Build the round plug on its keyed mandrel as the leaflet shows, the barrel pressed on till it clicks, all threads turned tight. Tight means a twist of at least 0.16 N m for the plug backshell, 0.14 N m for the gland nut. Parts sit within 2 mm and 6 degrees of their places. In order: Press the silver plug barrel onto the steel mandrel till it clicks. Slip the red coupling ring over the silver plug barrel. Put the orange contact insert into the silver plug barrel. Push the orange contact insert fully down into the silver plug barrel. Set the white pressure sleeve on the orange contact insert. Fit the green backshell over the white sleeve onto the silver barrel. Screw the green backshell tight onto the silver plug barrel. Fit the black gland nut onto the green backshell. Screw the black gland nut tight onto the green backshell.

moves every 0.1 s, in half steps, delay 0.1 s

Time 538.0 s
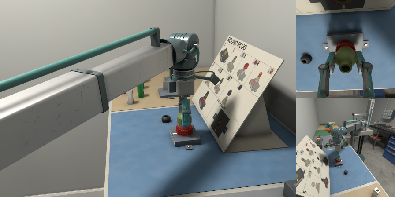C521 R522597458500600500497500400044e507542437

R499500501500664500500
R499500501500658500500
R499500501500644500500
R499500501500610500500
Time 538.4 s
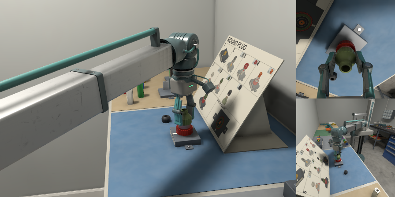C521 R522598458500600500423500436044e507542437

R500500500500570500510
R500500500500536500507
hold
R500500500
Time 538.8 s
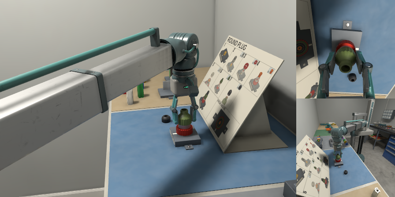C521 R522598458500600500402500479046e507542437

hold
hold
hold
R500500500500452500500
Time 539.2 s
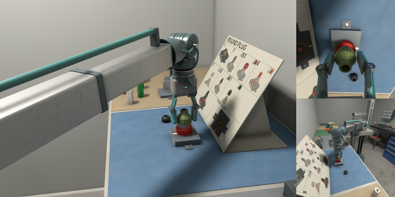C521 R522598458500600500402500481051e507542438

R500500500500402500500
R500500500500358500500
R500500500500338500500
R500500500500332500500
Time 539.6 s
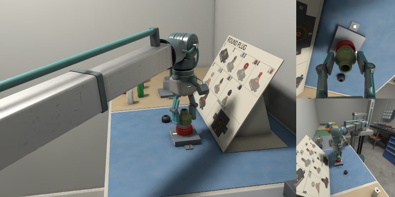C521 R522598458500600500421500439051e507542437

R500500500500330500500
R500500500500328500500
R500500500499328499500
R500500500499328499500
